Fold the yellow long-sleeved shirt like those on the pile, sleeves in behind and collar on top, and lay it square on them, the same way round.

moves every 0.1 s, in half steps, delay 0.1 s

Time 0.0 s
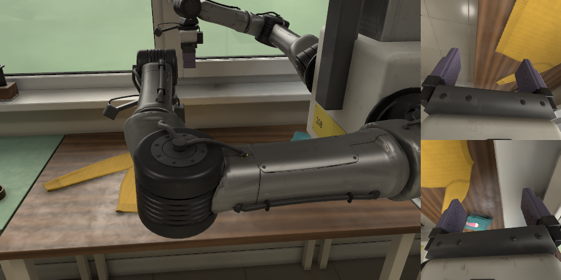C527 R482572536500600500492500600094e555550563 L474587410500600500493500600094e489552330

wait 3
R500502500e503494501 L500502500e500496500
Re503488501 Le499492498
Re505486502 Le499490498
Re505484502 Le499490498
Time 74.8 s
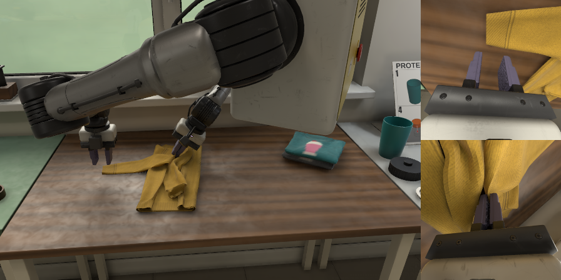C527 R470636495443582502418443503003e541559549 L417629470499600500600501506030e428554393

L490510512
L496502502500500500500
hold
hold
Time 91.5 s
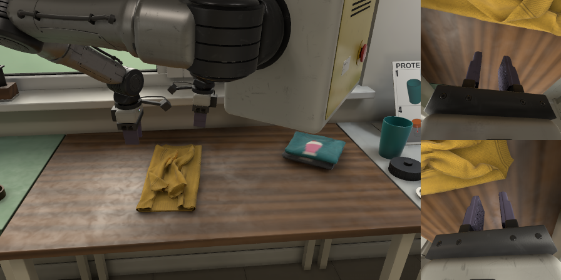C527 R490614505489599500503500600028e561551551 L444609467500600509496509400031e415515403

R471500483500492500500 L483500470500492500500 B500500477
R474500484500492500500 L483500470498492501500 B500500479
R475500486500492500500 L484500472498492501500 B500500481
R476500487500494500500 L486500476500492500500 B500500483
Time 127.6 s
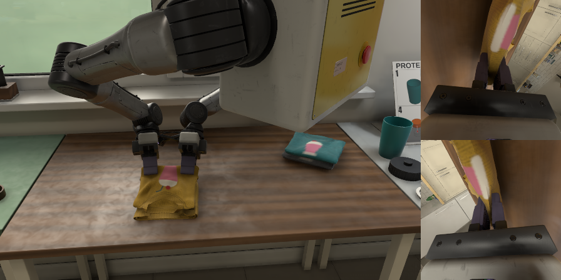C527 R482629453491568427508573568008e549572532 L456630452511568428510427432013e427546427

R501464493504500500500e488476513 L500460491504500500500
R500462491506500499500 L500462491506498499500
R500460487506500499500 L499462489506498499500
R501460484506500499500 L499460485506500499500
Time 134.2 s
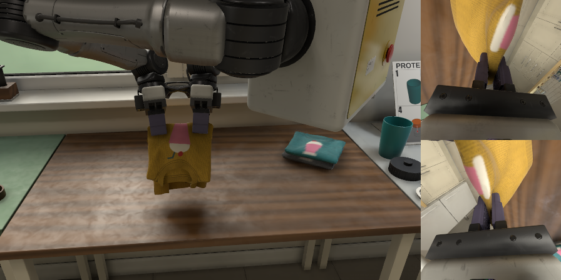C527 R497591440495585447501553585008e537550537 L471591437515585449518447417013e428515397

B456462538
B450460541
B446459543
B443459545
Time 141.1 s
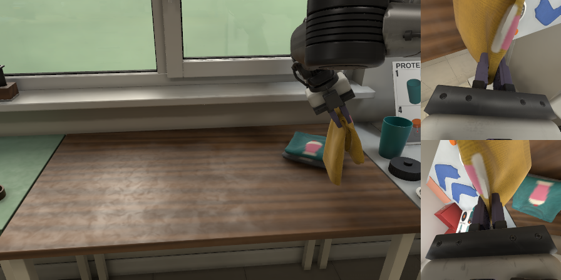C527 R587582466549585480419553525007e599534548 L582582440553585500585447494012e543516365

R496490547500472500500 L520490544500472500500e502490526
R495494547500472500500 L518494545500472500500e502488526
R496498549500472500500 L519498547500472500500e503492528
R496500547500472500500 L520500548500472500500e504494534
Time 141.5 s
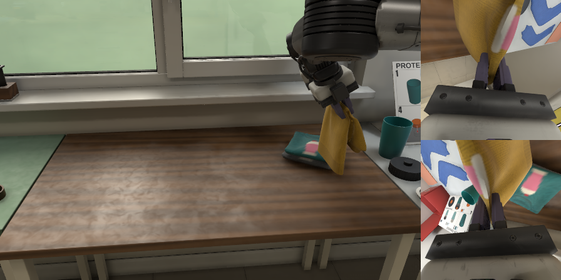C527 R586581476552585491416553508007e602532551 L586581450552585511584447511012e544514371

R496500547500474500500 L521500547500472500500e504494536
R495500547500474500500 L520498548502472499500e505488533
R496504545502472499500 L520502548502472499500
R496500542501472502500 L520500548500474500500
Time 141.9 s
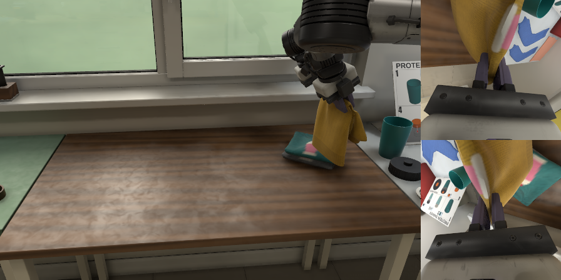C527 R585581486554584501416554491007e604530553 L590581461549584521580447527012e545512378

R495498543501474502500 L517500547500474500500
R496500545500474500500 L518500549500472500500
R496500538500474500500 L518500545500474500500
R498500523500484500500 L512500528500484500500
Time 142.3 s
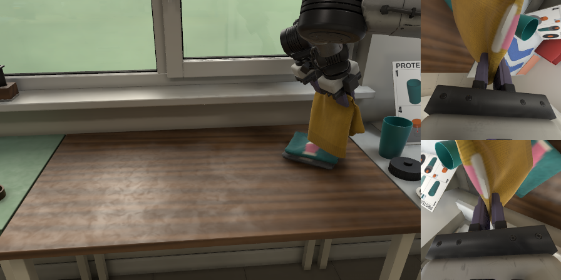C527 R584581495552585511419553475007e607529555 L594581471544585530574447542012e547509387

hold
hold
hold
hold
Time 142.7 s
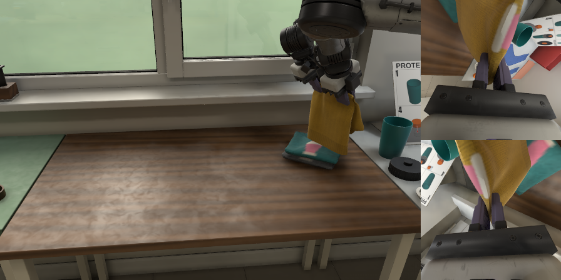C527 R584581496552585512420553473007e607529555 L594581472543585531573447543012e547508388

hold
hold
hold
hold
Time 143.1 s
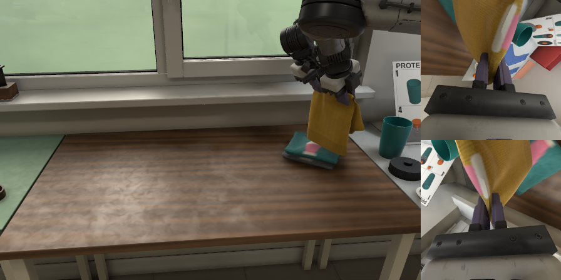C527 R584581496552585512419553474007e607529555 L594581472543585531573447543012e547509388

hold
hold
hold
hold
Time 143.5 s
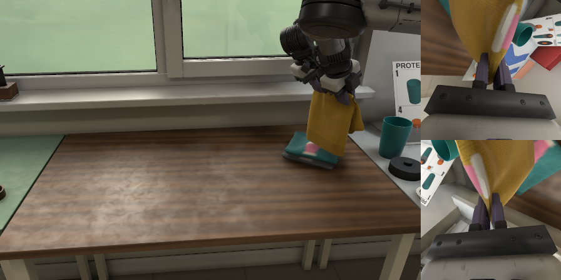C527 R584581496552585512419553474007e607529555 L594581472543585531573447543012e547509388

hold
hold
hold
hold
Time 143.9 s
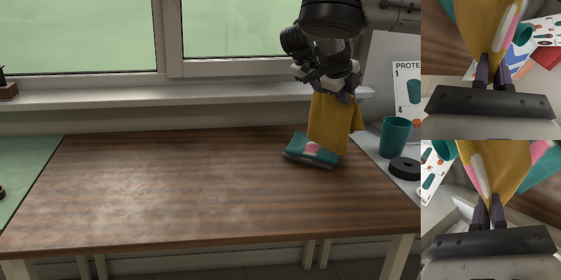C527 R584581496552585512419553474007e607529555 L594581472543585531573447543012e547509388

hold
hold
hold
hold
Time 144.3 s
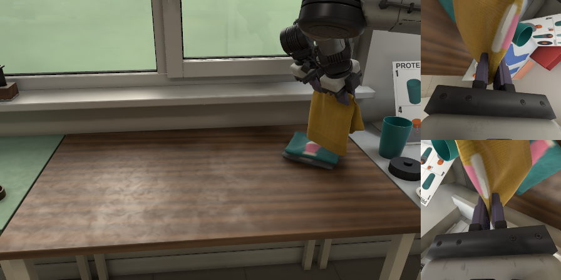C527 R584581496552585512419553474007e607529555 L594581472543585531573447543012e547509388

hold
hold
hold
hold
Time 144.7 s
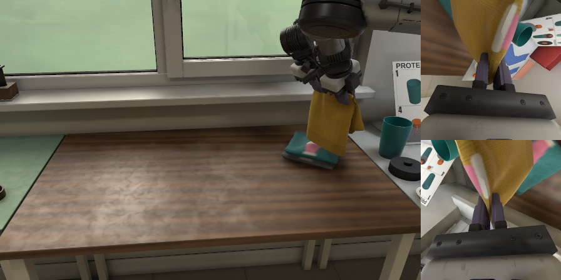C527 R584581496552585512419553474007e607529555 L594581472543585531573447543012e547509388

hold
hold
hold
hold
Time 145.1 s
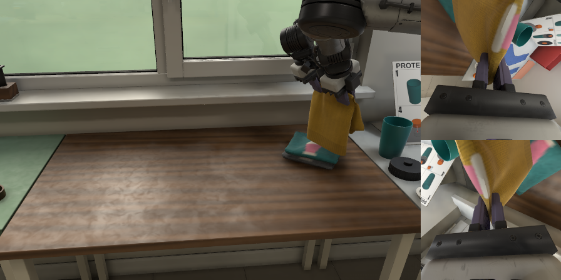C527 R584581496552585512419553474007e607529555 L594581472543585531573447543012e547509388

R500500509500494500500e500490500 L504500512499494498500
R499500516500488500500e502480504 L508500521499488498500
R499500521500486500500e502478504 L512500528500484500500
R500500522500484500500e505482506 L512500528498484501500
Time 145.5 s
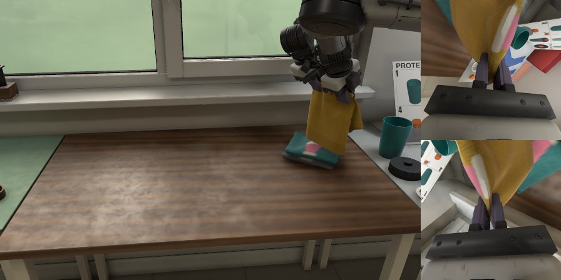C527 R584581498551585515421553469007e607527555 L596582475542584533570446547012e548508390

R501498524500482500500e504480504 L513498531498482501500
R500498527500482500500e504480503 L515498535500480500500
R498500528500480500500e504476504 L514500538500480500500
R498500528500478500500 L514500538500480500500
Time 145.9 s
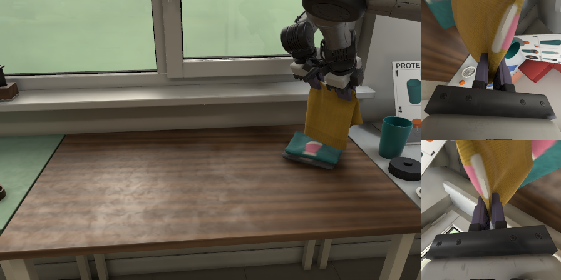C527 R584581504549585522426553458007e609522557 L599581483536585539563447557012e553502400

R499500530500478500500 L516500541500478500500
R502502530500478500500 L516500541500476500500
R502502530500478500500e513484507 L515500544500476500500e531480545
R501500529500478500500e509474504 L514502542500478500500e522500536
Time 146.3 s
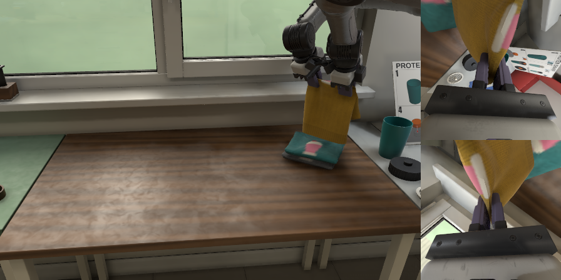C527 R584582509545584529433553448007e611521558 L602582490530585543554447566012e558497408

R500500527500478500500e510480506 L514502542500478500500e519510533
R502502526500478500500e513490509 L514502542500478500500e517512530
R502502526500480500500 L513502540500480500500e513522525
R501502524500480500500 L512504537500480500500e512526523
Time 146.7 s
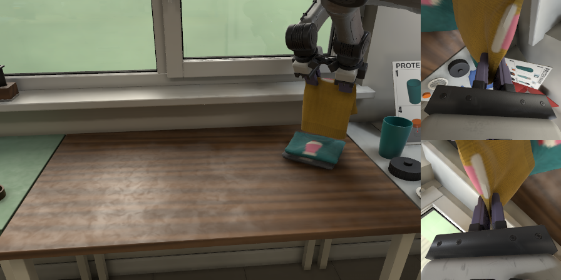C527 R584582516539584536443553437007e614517560 L605582501523585548542447574012e563500417

R500502522500482500500 L511504535500480500500e506534517
R502504521500484500500 L510502533502482499500e503542514
R503504519500486500500 L508502530502484499500e504536513
R503504514500488500500 L506502526500486500500e506530513
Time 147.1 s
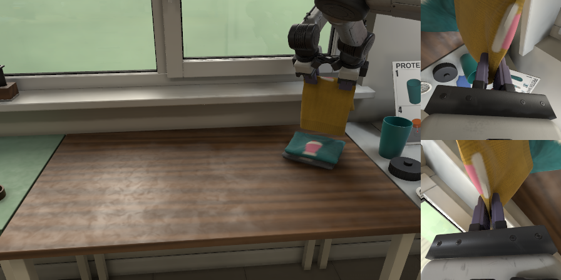C527 R584583520535585541451553431007e617516561 L607583508516585551533447578012e564507420

R502502508500492500500 L504502516
hold
hold
hold
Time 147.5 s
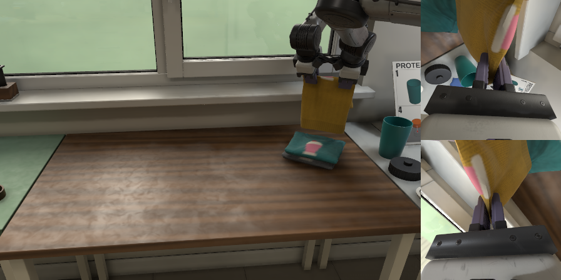C527 R584583521533585542453553429007e617517562 L607583510514585551530447579012e564509421

hold
hold
hold
hold
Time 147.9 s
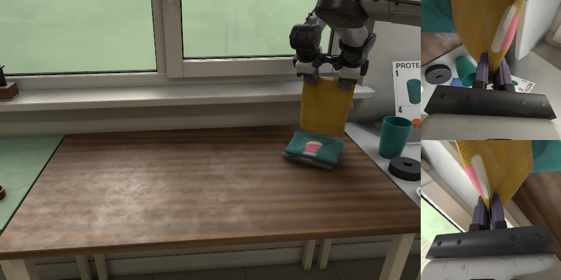C527 R584583521533585542453553429007e617517562 L607583510514585551530447579012e564509421

hold
hold
hold
hold
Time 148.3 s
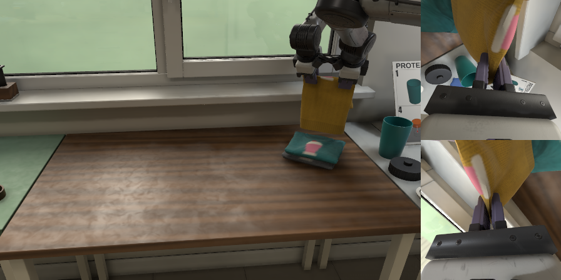C527 R584583521533585542453553429007e617517562 L607583510514585551530447579012e564509421

hold
hold
hold
hold
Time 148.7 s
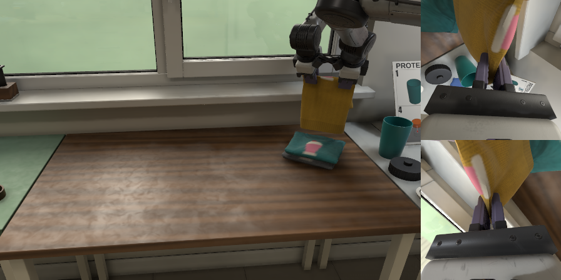C527 R584583521533585542453553429007e617517562 L607583510514585551530447579012e564509421

hold
hold
hold
hold
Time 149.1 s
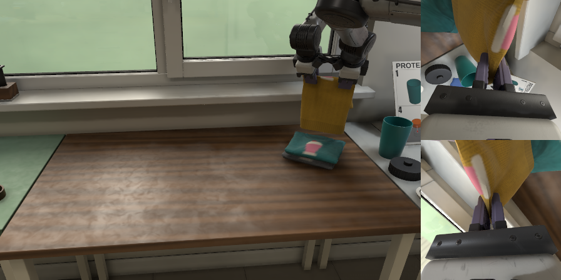C527 R584583521533585542453553429007e617517562 L607583510514585551530447579012e564509421

hold
hold
hold
hold
hold
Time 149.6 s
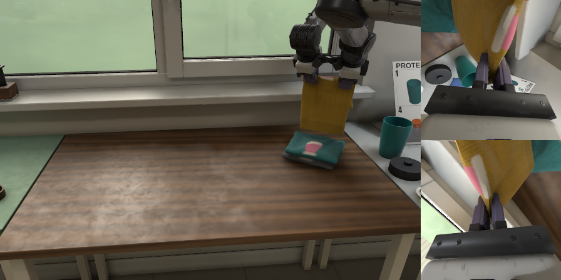C527 R584583521533585542453553429007e617517562 L607583510514585551530447579012e564509421

hold
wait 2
R504504509 L506504508e497526499
R508508516 L510508515e496558500
R510512520e508500503 L512512519e498568501
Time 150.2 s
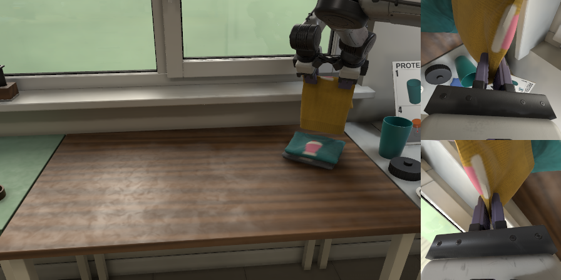C527 R585583522533585542453553429007e619517563 L608584511515585551530447579012e564515421

R509514518e519506506 L508514516e504566503
R507514514 L506516513e504556500
R504514509 L504516509e504544498
R498520501 L500518500502498499500e498536492
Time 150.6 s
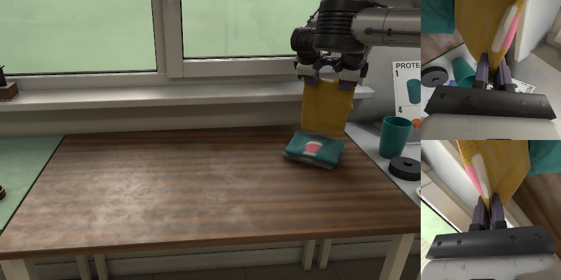C527 R587586526533585542453553429007e621518564 L610587514515585551530447579012e565527421

R496522491502500499500 L496522491e492536484
R491520482 L492520484502500499500e487538475
R489518479502498499500 L488518481504500498500e487534473
R487514478504498498500 L487514478
